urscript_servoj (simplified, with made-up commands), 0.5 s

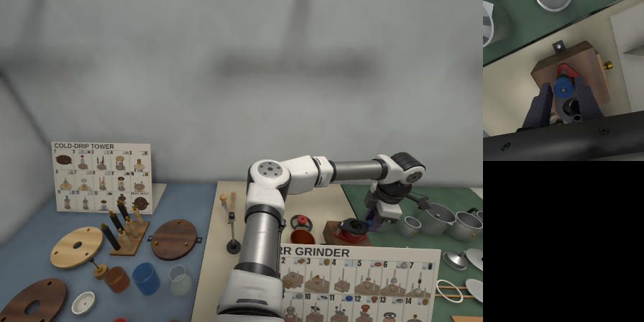R joints -1 91 92 81 89 88 19, 698 -379 927, 1 0 -100, -99 16 -1, 31. Torso joints 677. Base. Camera 257 6 1483, 80 5 -60, 6 -100 0
servoj([-0.0128, 1.5922, 1.6138, 1.4136, 1.5486, 1.5309, 0.3324])
rq_move(184)
set_torso([0.677])
set_base([0.000, 0.000, 0.0000])

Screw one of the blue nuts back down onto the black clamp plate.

servoj([-0.0130, 1.6008, 1.6235, 1.4154, 1.5400, 1.5225, -0.7822])
